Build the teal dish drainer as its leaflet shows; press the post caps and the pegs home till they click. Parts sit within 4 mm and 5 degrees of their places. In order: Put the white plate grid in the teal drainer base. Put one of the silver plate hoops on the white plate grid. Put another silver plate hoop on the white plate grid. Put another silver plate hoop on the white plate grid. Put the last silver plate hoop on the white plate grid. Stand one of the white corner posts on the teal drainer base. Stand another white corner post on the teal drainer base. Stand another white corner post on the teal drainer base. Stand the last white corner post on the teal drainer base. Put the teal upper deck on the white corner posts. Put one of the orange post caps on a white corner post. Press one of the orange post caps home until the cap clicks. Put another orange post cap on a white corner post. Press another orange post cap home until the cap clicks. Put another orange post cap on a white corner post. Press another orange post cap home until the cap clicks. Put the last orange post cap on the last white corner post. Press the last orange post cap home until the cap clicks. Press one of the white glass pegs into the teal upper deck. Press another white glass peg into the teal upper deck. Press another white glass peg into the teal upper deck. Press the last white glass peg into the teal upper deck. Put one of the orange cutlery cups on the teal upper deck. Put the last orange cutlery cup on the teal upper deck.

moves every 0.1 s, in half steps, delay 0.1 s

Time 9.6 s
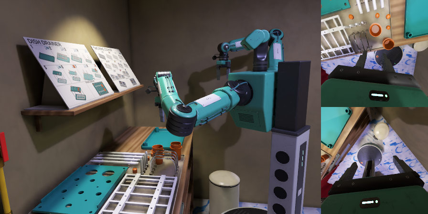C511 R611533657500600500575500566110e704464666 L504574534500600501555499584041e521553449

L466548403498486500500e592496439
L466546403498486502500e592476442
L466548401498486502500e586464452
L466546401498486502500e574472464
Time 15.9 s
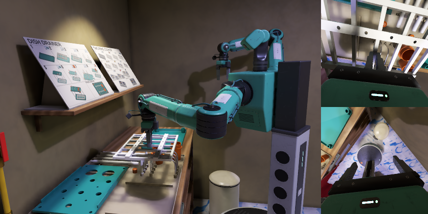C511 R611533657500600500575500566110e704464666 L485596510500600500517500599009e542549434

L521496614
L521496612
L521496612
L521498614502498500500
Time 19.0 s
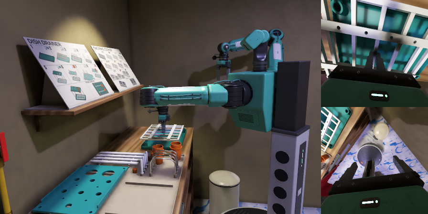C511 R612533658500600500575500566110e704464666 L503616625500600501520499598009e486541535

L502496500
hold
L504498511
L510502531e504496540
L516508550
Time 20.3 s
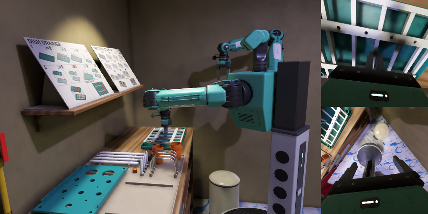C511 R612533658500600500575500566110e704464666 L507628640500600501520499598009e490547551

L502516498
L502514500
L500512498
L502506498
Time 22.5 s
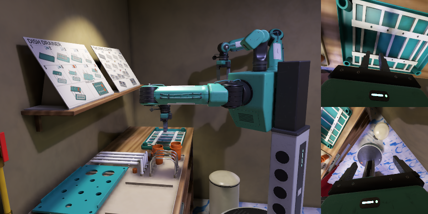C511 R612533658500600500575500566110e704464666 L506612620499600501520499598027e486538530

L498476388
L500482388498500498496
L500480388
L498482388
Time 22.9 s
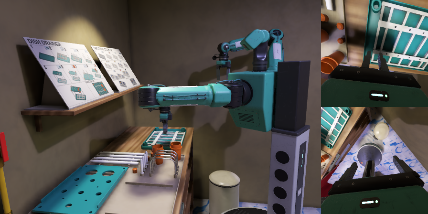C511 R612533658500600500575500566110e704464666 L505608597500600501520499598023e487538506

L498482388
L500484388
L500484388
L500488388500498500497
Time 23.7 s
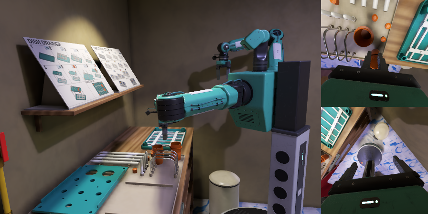C511 R611533657500600500575500566110e704464666 L504603550500600502519498598020e512542457

L503512412e583518434
L501514433e563512457
L501512457e540502474
L502508477e520500488
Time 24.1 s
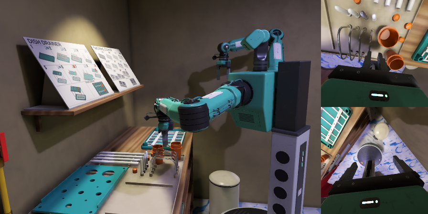C511 R612533657500600500575500566110e704464666 L504605531500600501519499598020e530546441

L504504489
hold
hold
L502498500
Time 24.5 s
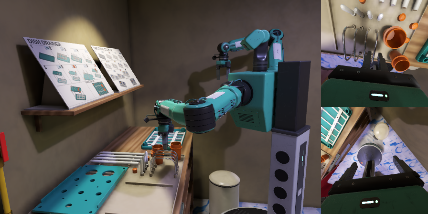C511 R611533658500600500575500566110e704464666 L504607528500600501519499598020e533546439

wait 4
L502498502
hold
L504498501
hold
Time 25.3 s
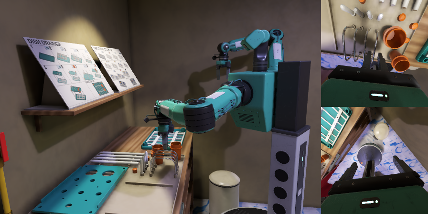C511 R611533657500600500575500566110e704464666 L504607528500600501519499598020e533546439

hold
L504514499
L504528499
L504530497
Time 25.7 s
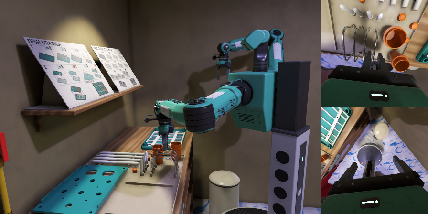C511 R611533657500600500575500566110e704464666 L504608528500600501519499598020e533545439

L504524497
L502514500
hold
hold
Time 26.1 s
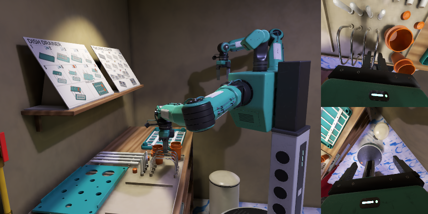C511 R611533657500600500575500566110e704464666 L504614528500600501519499598020e532545440

L502498500498500502480
hold
L504498499500500500500
hold
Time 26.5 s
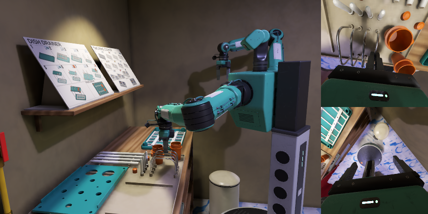C511 R611533657500600500575500566110e704464666 L504614528499600500519500598005e532544440

hold
L502498500
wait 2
L502478500
L502458500e507510494
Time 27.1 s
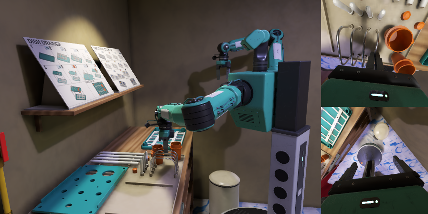C511 R611533657500600500575500566110e704464666 L504614528500600501519499598005e532544440

L502444502
L502440502
L497430505500498500500
L490422512500496500500
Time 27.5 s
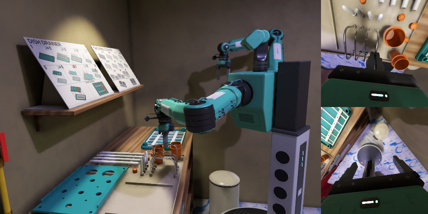C511 R611533657500600500575500566110e704464666 L504604528499600501519499598005e533546439

L477422535500492500500
L467430560500490500500
L473450587500492500500
L487470607
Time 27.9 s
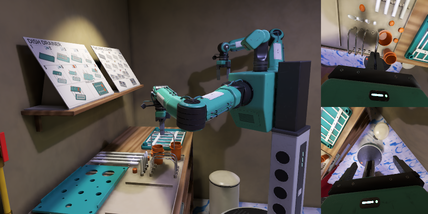C511 R612533657500600500575500566110e704464666 L500588535500600501514499599005e524544445

L501486616
L509496616
L513502616e426474609
L515504615e433472612
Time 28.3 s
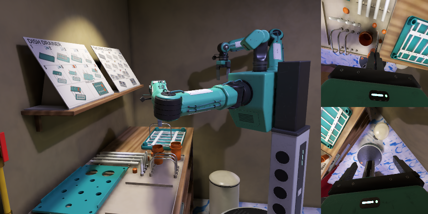C511 R611533658500600500575500566110e704464666 L498585558500600500513500599005e505540465

L515504615500502502500e440474616
L517508615e449480619
L517508615502504500500
L515508615
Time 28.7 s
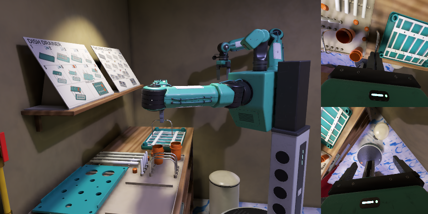C511 R611533658500600500575500566110e704463666 L501586582499600500514500599005e492534490

L515508613502502502500
L515510613502502502500
L517512613e490496622
L517512613500504500500e498494621
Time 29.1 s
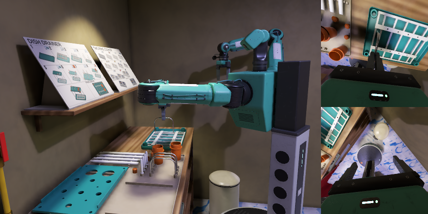C511 R611533658500600500575500566110e704463666 L504588606499600501515499599005e487533514

L517514613e505496617
L515516613502504502500
L515516613
L516520611
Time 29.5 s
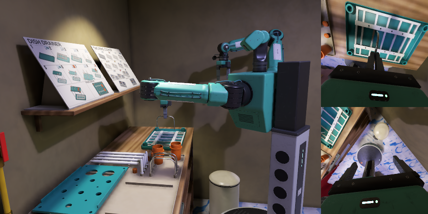C511 R612533658500600500575500566110e704464666 L507592630500600500518500598005e487532539

L516524609500502500500
L513530604500504500500
L511540584e534518585
Re496498503 L508548558502502502500e526522558
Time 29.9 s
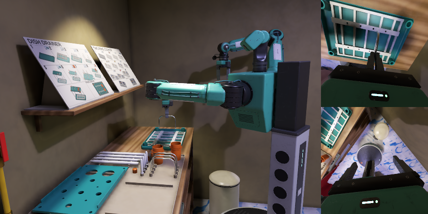C511 R612533658500600500575500566110e704464666 L510597654500600500519500598005e494536562

L501542526
L499530506
L497516496
L499506496
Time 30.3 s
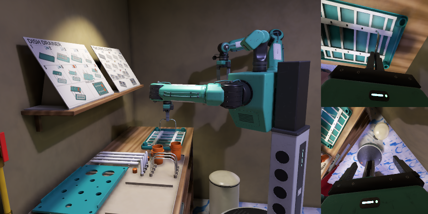C511 R612533658500600500575500566110e704464666 L511606662499600501520499598005e497540570

hold
L502500498
hold
hold
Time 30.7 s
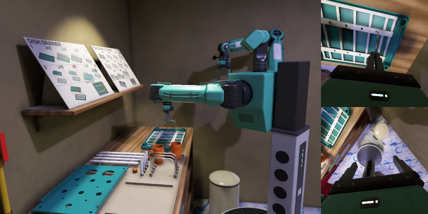C511 R612533658500600500575500566110e704464666 L511607662499600501520499598005e497541570

hold
hold
hold
L499498496
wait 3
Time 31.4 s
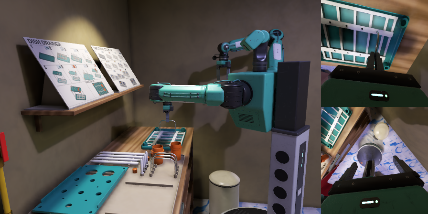C511 R612533658500600500575500566110e704464666 L511607662499600501520499598005e497541570

L502498498
L504498497
L504502497500502500500
L504506497
L502510498
L502510498
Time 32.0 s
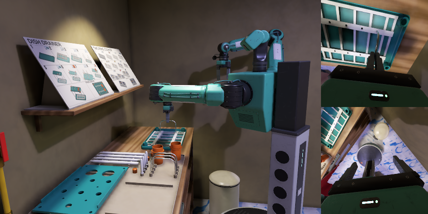C511 R612533658500600500575500566110e704464666 L511608661499600501521499598005e497541570

L500510498
L502510498
L502510498
L502508498
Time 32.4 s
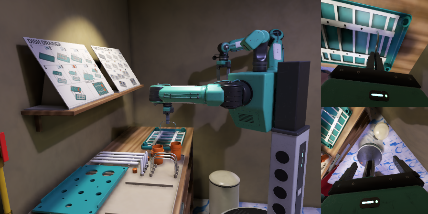C511 R612533658500600500575500566110e704464666 L511611661499600501521499598005e497543570

L500508498
L500510498
L502508500
hold
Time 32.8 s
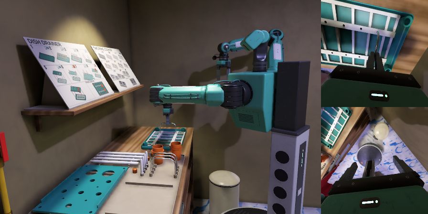C511 R612533658500600500575500566110e704464666 L511613661499600501521499598005e497544570

hold
hold
L502502498500500500510
L502502498500500500506
hold
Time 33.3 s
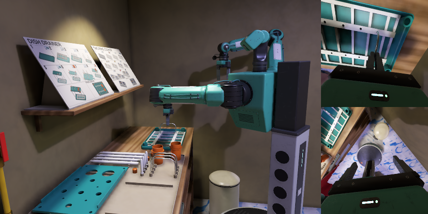C511 R612533658500600500575500566110e704464666 L511613662499600501521499598008e497544570

hold
hold
hold
L502486498
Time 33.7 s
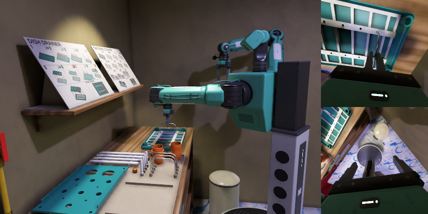C511 R612533658500600500575500566110e704464666 L511614662499600501521499598011e497544570

L502468498
L501452494
L500442488e494472489
Re493492506 L497444464e486468470
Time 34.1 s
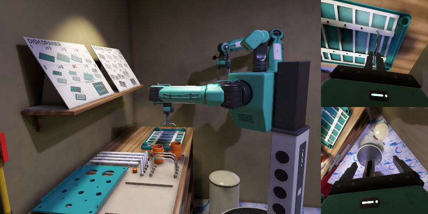C511 R612533658500600500575500566110e704464666 L512608661499600501521499598011e497542569

L496456431e476472440
Re496508503 L495472403e466484415
L494478391500498498500e468488404
L493482387500498498504
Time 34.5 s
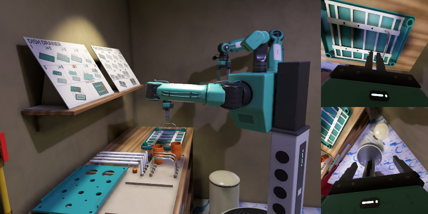C511 R612534658500600500575500566110e704465666 L511600649499600501521499598011e492536557

L495494383
L493492385
L495494385
L495496385500500500503
